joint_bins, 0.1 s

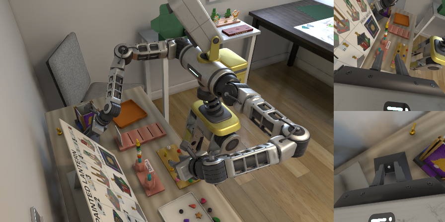R joints 94 15 -123 79 -130 63 107, 623 -125 84, 66 -24 -71, -35 -94 -1, 26. L joints 21 94 -19 97 -33 78 -80, 379 341 262, 13 -80 -58, -99 -16 0, 32. Torso joints 470. Base. Camera 678 885 1003, -34 -69 -64, -89 45 -1

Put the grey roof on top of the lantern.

140 137 128 140 134 125 119 0 128 128 128 128 128 128 128 73 128 128 128 128
